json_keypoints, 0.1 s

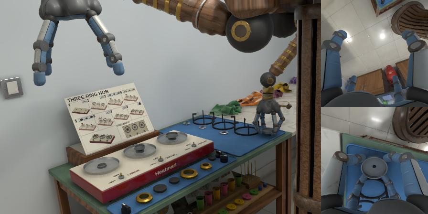R 221 -581 35, 0 0 -100, 78 63 0, 73, tips 0 -47 178, 46 0 178, 0 45 178, -46 0 178. L 359 623 581, 0 0 -100, 0 -100 0, 195, tips 0 110 179, 110 0 179, 0 -110 179, -110 0 179. Base. Camera -171 1145 661, 51 -82 -25, -86 -51 -10
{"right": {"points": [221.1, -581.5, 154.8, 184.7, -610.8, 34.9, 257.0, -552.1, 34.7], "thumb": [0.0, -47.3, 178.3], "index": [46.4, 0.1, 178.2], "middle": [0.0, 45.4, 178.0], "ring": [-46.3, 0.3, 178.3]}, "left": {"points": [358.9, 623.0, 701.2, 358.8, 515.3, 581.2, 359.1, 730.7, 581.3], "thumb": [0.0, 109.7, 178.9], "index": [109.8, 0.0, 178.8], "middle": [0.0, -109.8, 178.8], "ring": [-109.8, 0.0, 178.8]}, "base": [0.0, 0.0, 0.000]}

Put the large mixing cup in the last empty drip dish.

{"right": {"points": [223.7, -577.7, 166.8, 193.1, -602.4, 46.8, 253.9, -553.1, 46.7], "thumb": [0.0, -36.7, 174.9], "index": [30.3, 0.1, 172.8], "middle": [0.0, 30.4, 172.8], "ring": [-30.3, 0.2, 172.9]}, "left": {"points": [358.9, 623.3, 701.1, 358.7, 515.5, 581.2, 359.1, 730.9, 581.1]}, "base": [0.0, 0.1, 0.000]}
